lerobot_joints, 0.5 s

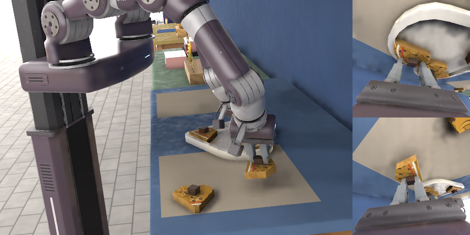R joints 16 70 5 69 -142 -51 47, 546 -217 72, 1 50 -86, -100 3 0, 21. L joints -39 71 3 80 128 -43 -42, 492 -4 48, 29 45 -85, -83 56 1, 44. Torso joints 817. Base. Camera 744 -1195 498, -36 88 -31, 93 35 -9
{"right_j1.pos": 16.1, "right_j2.pos": 69.5, "right_j3.pos": 4.9, "right_j4.pos": 69.2, "right_j5.pos": -141.7, "right_j6.pos": -51.5, "right_j7.pos": 47.1, "right_grip.pos": 22, "left_j1.pos": -38.7, "left_j2.pos": 70.6, "left_j3.pos": 2.9, "left_j4.pos": 79.7, "left_j5.pos": 128.4, "left_j6.pos": -42.8, "left_j7.pos": -41.5, "left_grip.pos": 46, "t1.pos": 816.7, "forward.pos": 0.0, "left.pos": 0.0, "turn_left.pos": 0.0}

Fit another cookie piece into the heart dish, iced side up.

{"right_j1.pos": 11.0, "right_j2.pos": 55.2, "right_j3.pos": 11.1, "right_j4.pos": 85.8, "right_j5.pos": -129.9, "right_j6.pos": -40.7, "right_j7.pos": 45.6, "right_grip.pos": 20, "left_j1.pos": -35.2, "left_j2.pos": 61.2, "left_j3.pos": 5.9, "left_j4.pos": 89.6, "left_j5.pos": 121.8, "left_j6.pos": -38.2, "left_j7.pos": -40.0, "left_grip.pos": 46, "t1.pos": 816.7, "forward.pos": -0.2, "left.pos": 0.0, "turn_left.pos": 0.0}
